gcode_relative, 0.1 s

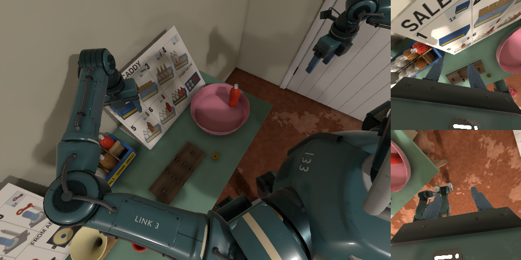R 366 -333 231, 1 0 -100, 0 -100 0, 70. L 541 321 232, 0 0 -100, -30 -95 0, 55. Base. Camera 121 276 762, 41 -18 -89, -49 -87 -5

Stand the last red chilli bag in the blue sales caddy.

T2 G91 G1 X-2.8 Y-24.0 Z-0.5
